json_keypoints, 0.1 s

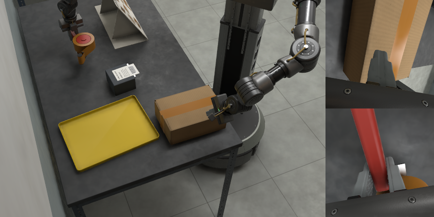R 371 -742 105, -3 -9 -100, -83 56 -2, 22. L 564 96 150, -19 -58 -79, -56 -60 57, 0. Base. Camera 1545 411 1397, -56 -31 -77, -46 89 -2
{"right": {"points": [374.1, -731.4, 224.9, 388.0, -753.3, 105.9, 353.2, -729.9, 104.9]}, "left": {"points": [586.6, 165.9, 245.3, 558.3, 90.0, 156.2, 569.5, 102.0, 144.7]}, "base": [0.0, 0.0, 0.000]}

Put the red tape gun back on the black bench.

{"right": {"points": [345.7, -736.7, 191.3, 349.8, -753.3, 72.1, 332.7, -742.8, 71.7]}, "left": {"points": [586.1, 166.5, 245.4, 557.8, 90.4, 156.4, 569.1, 102.5, 144.8]}, "base": [-0.1, 0.0, 0.000]}
